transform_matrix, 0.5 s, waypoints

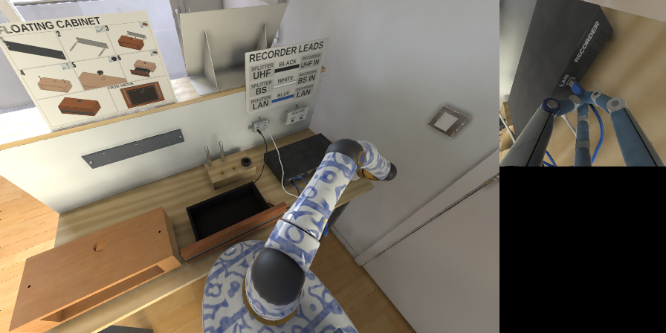R 291 -593 832, 70 -9 -71, -71 6 -70, 0, tips 0 -3 145, 7 4 146, -7 4 146. Base. Camera 5 107 1567, 55 -37 -75, -55 -83 0
matrix: -0.103 -0.709 0.697 0.291 -0.994 0.061 -0.085 -0.593 0.018 -0.702 -0.712 0.832; gripper: 0.000; thumb: 0.000 -0.003 0.145; index: 0.007 0.004 0.146; middle: -0.007 0.004 0.146
base: 0.000 0.000 0.000

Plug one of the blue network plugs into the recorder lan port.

matrix: -0.104 -0.709 0.697 0.295 -0.994 0.061 -0.086 -0.593 0.019 -0.702 -0.711 0.833; gripper: 0.042; thumb: 0.000 0.023 0.125; index: -0.027 -0.015 0.114; middle: 0.027 -0.016 0.113
